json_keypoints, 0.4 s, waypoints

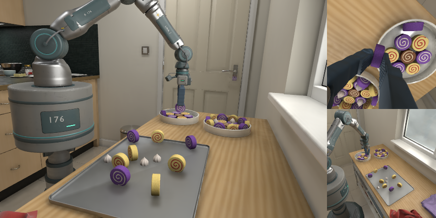R 261 550 111, 0 -1 -100, -80 59 -1, 19. Base. Camera 1081 -135 335, -79 56 -23, 57 82 3
{"arm": {"points": [260.6, 551.5, 231.4, 276.6, 538.7, 111.6, 245.0, 562.0, 111.3]}, "base": [0.0, 0.0, 0.000]}

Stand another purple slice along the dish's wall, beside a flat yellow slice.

{"arm": {"points": [249.6, 560.2, 230.4, 265.8, 548.7, 110.5, 233.8, 571.2, 110.4]}, "base": [0.1, -0.1, 0.000]}
